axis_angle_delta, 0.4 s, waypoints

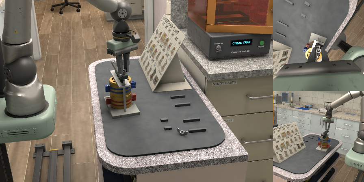R 417 -18 203, 0 0 -100, -84 -54 0, 18. Base. Camera 283 -1300 741, 13 89 -44, 99 -15 -3

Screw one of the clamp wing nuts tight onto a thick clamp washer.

position: 0.0 -0.1 0.0; rotation: 0.00 0.00 -1.00 49.7; gripper: 1.0
base: 0.0 -0.1 0.0
